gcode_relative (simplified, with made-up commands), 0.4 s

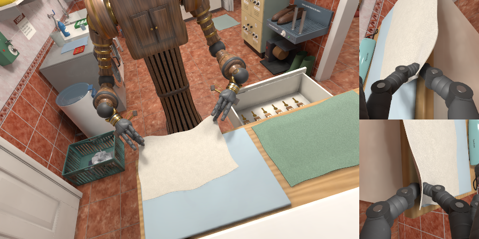R 560 -220 248, 65 51 -56, 65 1 76, 0, tips 0 -6 146, 23 78 145, 0 7 147, -23 84 143. L 554 141 247, 51 -76 -41, -63 -1 -78, 0, tips 0 7 146, 23 -83 143, 0 -5 147, -23 -87 141. Camera 1169 -10 934, -70 -1 -71, 22 95 -23

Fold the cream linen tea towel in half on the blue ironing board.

T1 G91 G1 X7.2 Y-32.9 Z78.4 A-0.2 B4.9 C2.4 S0.0
T2 G91 G1 X-15.2 Y-28.8 Z78.3 A0.0 B1.2 C2.3 S0.0
T2 M100 (index) 0.0 4.1 1.7
